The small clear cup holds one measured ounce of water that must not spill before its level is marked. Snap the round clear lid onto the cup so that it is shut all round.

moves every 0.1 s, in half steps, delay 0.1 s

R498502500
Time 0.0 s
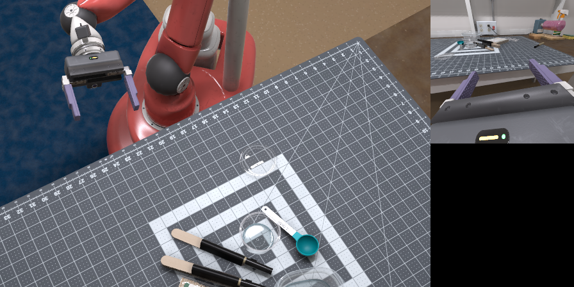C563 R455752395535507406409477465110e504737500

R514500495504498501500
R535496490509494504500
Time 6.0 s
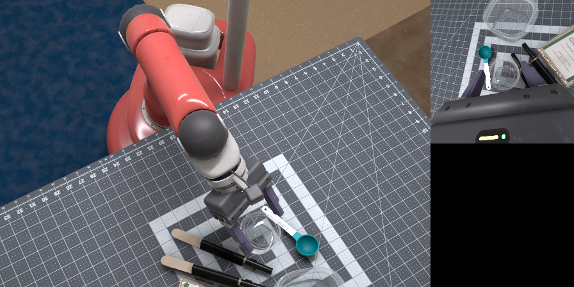C563 R531747333548578460436499423077e473732432

R498500501
hold
R497500503
hold
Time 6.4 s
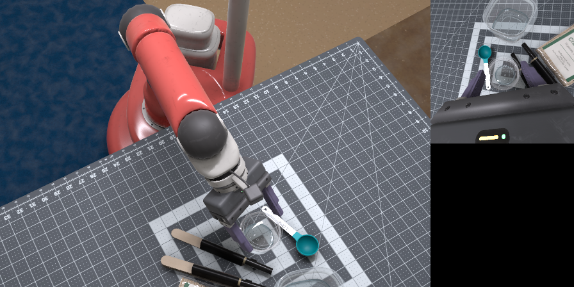C563 R531747333548578460436499423077e473732432

hold
hold
R499506504
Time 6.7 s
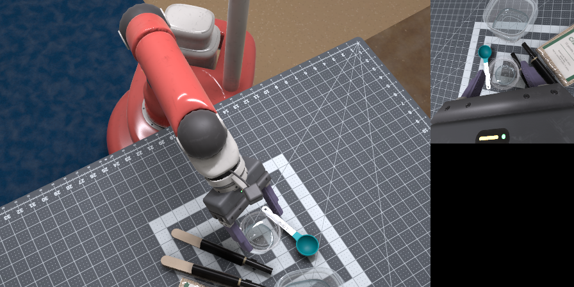C563 R531747333548578460436499423077e473732432

R499510504
R499510504500500498500
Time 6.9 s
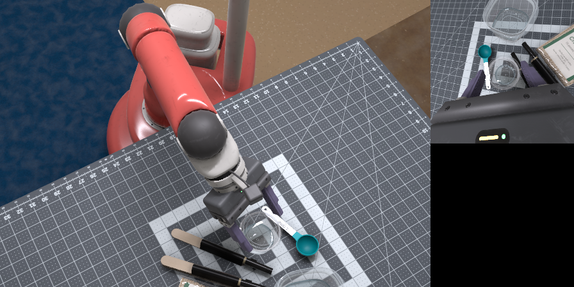C563 R531748333548578460436500423077e473732433

R500508502
R497504503
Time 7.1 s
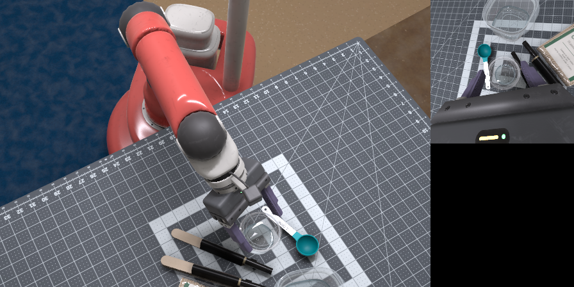C563 R531749333548578460436500423077e472732433

R495502505498500500500
R494500507497500497500
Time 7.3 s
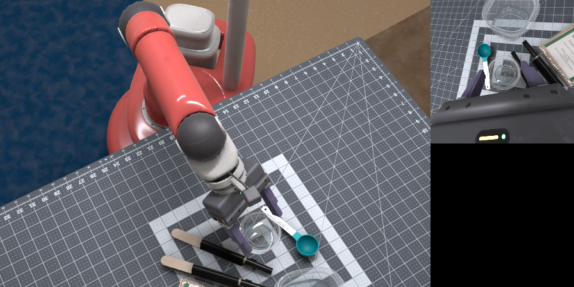C563 R531749333549578460436500423077e472732433

R495502505494500492500
R497504503491500488500
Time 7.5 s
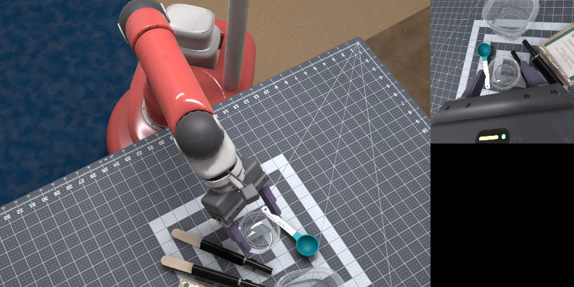C563 R530749334550577459436500423077e472731435

R497506503491500488500
hold
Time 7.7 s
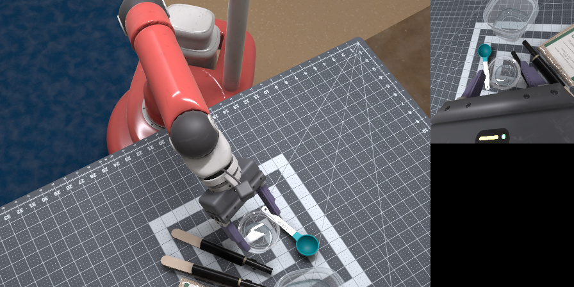C563 R530750334553573456436500423077e472730438

R500502502
hold
